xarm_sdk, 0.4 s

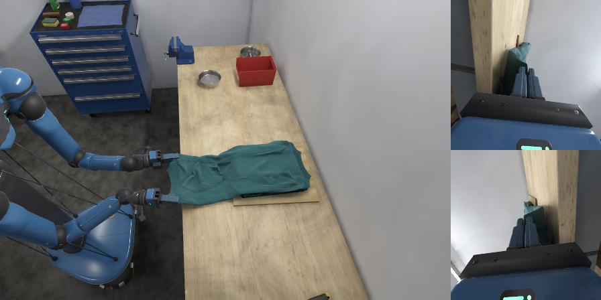R 616 -125 951, 98 -18 -7, -7 2 -100, 6. L 623 107 950, 99 11 -7, 7 1 100, 6. Base. Camera 738 -616 1991, 10 57 -81, 99 -14 3
right.set_servo_cartesian([615.7, -124.7, 950.7, -94.0, 0.2, -100.2])
right.set_gripper_position(58)
left.set_servo_cartesian([622.5, 107.3, 950.0, 94.0, 0.1, 96.1])
left.set_gripper_position(58)
base.move(0.0, 0.0, 0.0)

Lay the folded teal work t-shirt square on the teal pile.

right.set_servo_cartesian([622.2, -126.3, 980.1, -99.2, 0.0, -98.8])
right.set_gripper_position(2)
left.set_servo_cartesian([629.2, 110.2, 980.6, 99.3, 0.0, 94.7])
left.set_gripper_position(38)
base.move(0.1, 0.0, 0.0)
